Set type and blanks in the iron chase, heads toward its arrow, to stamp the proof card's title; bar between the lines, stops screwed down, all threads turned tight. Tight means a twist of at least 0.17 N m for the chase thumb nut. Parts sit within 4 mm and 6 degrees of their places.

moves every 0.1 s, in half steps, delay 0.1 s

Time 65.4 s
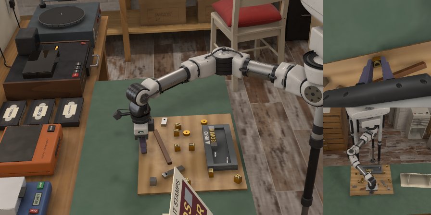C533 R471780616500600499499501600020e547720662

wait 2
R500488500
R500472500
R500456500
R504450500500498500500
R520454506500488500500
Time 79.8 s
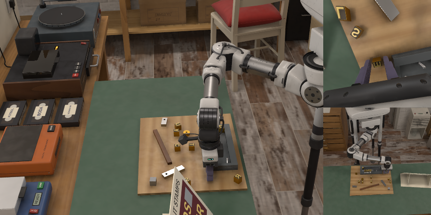C533 R526780574501600500501500600032e547714661

hold
hold
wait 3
R500488500
R500474500
R500458500
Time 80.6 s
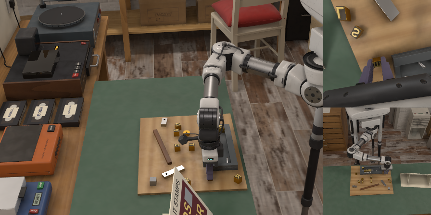C533 R526778574501600499501501600020e547713661

R500450504500498500500
R506454520500484500500
R512464544500466500500
R521476578500438500500
R529486604500416500500e577522591
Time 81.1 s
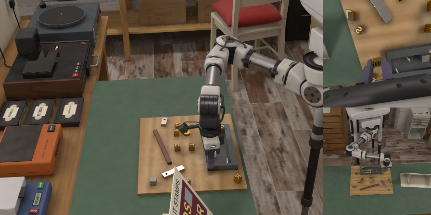C533 R528768580500600500484500599020e554709669

R535494618500406500500
R537498620500404498500
R535502622500402498500
R535504620500402500500
R535506616500404500500
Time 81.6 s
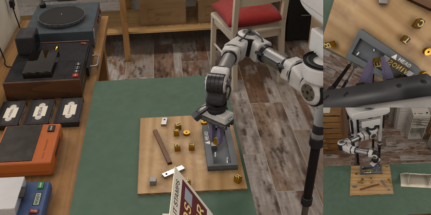C533 R537767610500600499416501554020e582717691

R531508606502412500500
R523508578502436500500
R513506546500462500500
R506506520500482498500
R500508508
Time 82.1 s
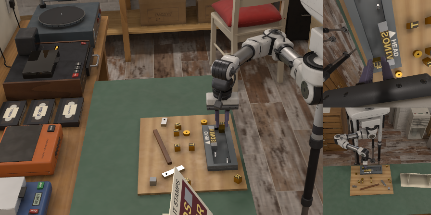C533 R543769630500600499400500500020e601722699

hold
hold
R500500498
hold
hold
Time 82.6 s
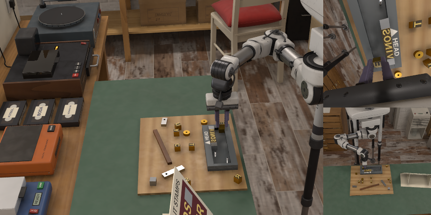C533 R543770631500600500400500499020e601722698

hold
R500510502500500502500e504512500
R502522502e508522502
R502530502
R500530500
R502522502
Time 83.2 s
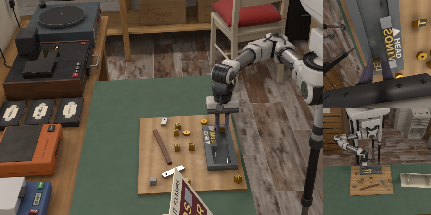C533 R543775631500600500400500499020e602726699

R504512504
R502506504
R502504502500500500510
R502502502500500500508
hold
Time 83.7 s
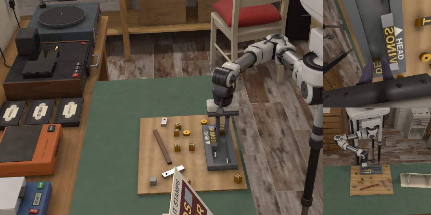C533 R544777632499600499400499499020e603727699

hold
R500500500
hold
hold
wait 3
R500482500
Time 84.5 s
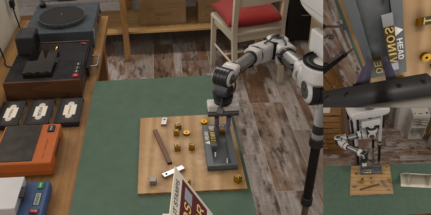C533 R544777632499600500400499499028e603727699

R498466496
R488466484500502500500
R476476466500504500497
R459486438500508498500
R443492413500510500500
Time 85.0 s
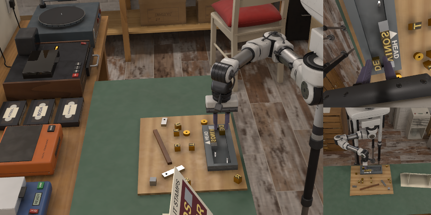C533 R541770627499600500400499501028e593723696

R435496403500510500500
R433500401500510500500
R435500401500512500500
R435500401500512502500
R433500403500510502500
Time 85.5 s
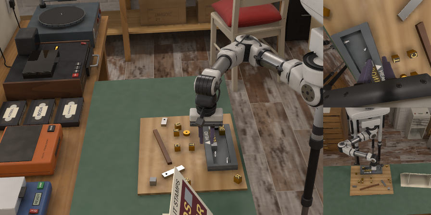C533 R524770603500600500401500511025e563719679

R433502403500510502500e415498413
R433504401500512500500e423504411
R435508401500512500500
R437510405500510500500
R441512415500508502500
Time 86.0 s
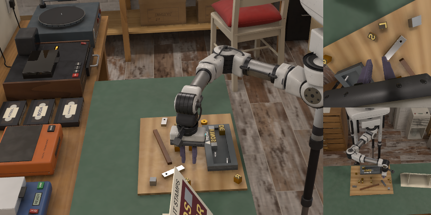C533 R507771578501600500402501521025e543719655

R457512438500508502500
R474510464
R488508486
R496508496
R498506500
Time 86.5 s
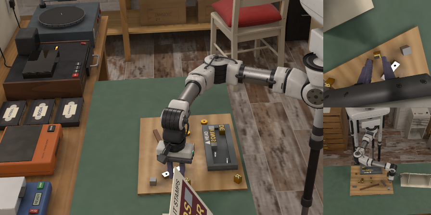C533 R499773566501600500403500525025e539719645

hold
R500502502
hold
hold
hold
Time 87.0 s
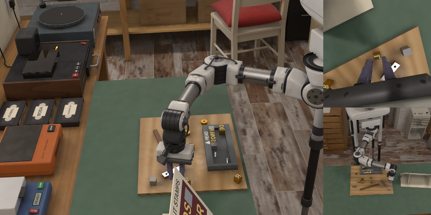C533 R499774566500600500403500525025e539719646

R498510500498498500500
R498522502498496500500
R498528502
R500526500
R500518500
R500512500
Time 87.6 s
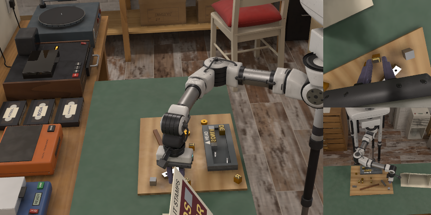C533 R498779567500600499403500523025e539722646

hold
hold
R500500500500500500475
hold
hold
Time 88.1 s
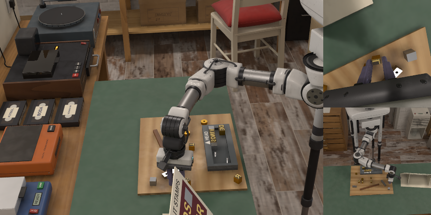C533 R498780567500600500403500523023e539723646

hold
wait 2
R500488500
R500474500
R500456500
R502450502500502500500
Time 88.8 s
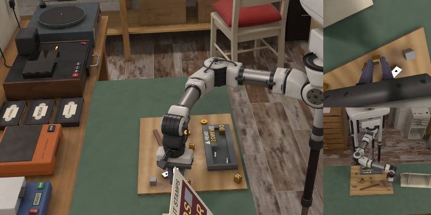C533 R498775567500600499403500523020e539720646

R508454512500516500500
R518464526500536500500
R535476550500566500500e525494552
R549484567500590500500e537498570
R555492579500606500500e549496583
